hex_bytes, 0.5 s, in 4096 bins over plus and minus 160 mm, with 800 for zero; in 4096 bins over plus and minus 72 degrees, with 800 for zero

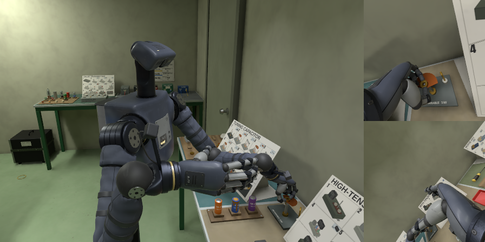R 109 256 510, 62 4 79, 79 1 -62, 96, tips 15 -12 123, 21 106 124, 4 106 125, -13 107 122, -28 104 102. L 437 637 854, 12 98 -14, -90 5 -44, 9, tips 17 -29 107, 18 -62 108, 6 -44 67, -10 -42 60, -21 -40 54. Base. Camera 711, 0 32 95, 100 0 0

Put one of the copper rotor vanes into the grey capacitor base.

8008008008008008000008008008008008008008008008008008008008008008007A581BA268227F47EAF0F800800800800800800800800800800800800800800800800800800
